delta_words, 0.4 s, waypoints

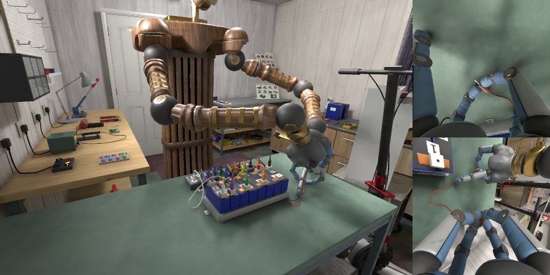R 404 329 652, 60 71 37, 80 -50 -34, 7, tips 0 -13 179, 15 0 180, 0 14 179, -12 0 179. L 488 527 853, 0 100 0, 81 0 -59, 6, tips 0 12 163, 136 0 166, 0 -13 163, -139 0 163. Base. Camera 529, 0 33 94, 100 -1 0

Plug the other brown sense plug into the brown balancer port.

R left 16 up 20 away 14 tipaway 5 cw 12 tipleft 12 close 7t499515491i474500483m500477486r524501485 L left 1 up 51 away 2 tipnear 1 cw 1 tipleft 1 close 6t500490492i486500509m500516488r513500509 B500500500
